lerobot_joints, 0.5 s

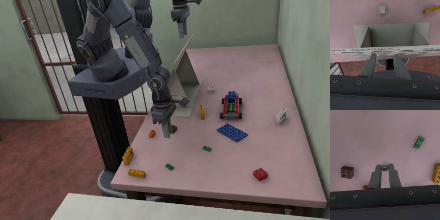R joints 18 43 -7 109 -35 24 6, 407 -338 822, 0 0 -100, 2 -100 0, 14. L joints -32 9 -9 123 -21 58 36, 322 137 1057, 0 0 -100, 0 -100 0, 36. Torso joints 574. Base. Camera 809 -1093 1417, -40 77 -50, 91 39 -14
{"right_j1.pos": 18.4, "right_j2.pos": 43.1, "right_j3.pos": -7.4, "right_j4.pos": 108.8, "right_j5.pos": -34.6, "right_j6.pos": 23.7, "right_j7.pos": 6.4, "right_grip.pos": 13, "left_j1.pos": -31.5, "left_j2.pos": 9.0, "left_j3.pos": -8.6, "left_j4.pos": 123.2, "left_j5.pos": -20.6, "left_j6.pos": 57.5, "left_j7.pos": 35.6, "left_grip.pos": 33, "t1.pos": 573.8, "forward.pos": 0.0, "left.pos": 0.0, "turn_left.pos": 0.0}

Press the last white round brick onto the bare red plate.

{"right_j1.pos": -1.7, "right_j2.pos": 50.2, "right_j3.pos": -6.9, "right_j4.pos": 104.9, "right_j5.pos": -32.8, "right_j6.pos": 28.0, "right_j7.pos": 23.0, "right_grip.pos": 0, "left_j1.pos": -31.5, "left_j2.pos": 8.9, "left_j3.pos": -8.5, "left_j4.pos": 123.3, "left_j5.pos": -20.5, "left_j6.pos": 57.6, "left_j7.pos": 35.6, "left_grip.pos": 33, "t1.pos": 573.4, "forward.pos": 0.0, "left.pos": -0.1, "turn_left.pos": 0.0}
